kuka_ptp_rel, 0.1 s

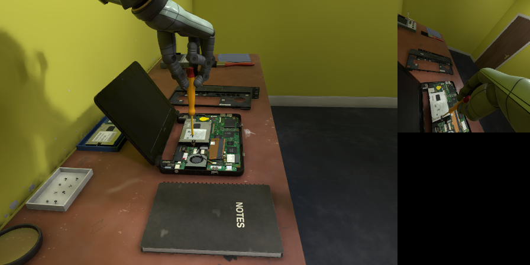R joints -82 29 58 -34 -111 121, 269 479 170, 5 -5 -100, 71 -71 7, 3, tips 20 45 148, 31 66 150, 8 69 150, -14 52 67. Torso joints 818. Camera -289 379 359, 86 13 -49, 13 -99 -4

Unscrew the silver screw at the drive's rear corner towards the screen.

PTP_REL {A1 0.89, A2 2.84, A3 -5.07, A4 3.04, A5 -0.71, A6 6.21}
GRIP(0.0)
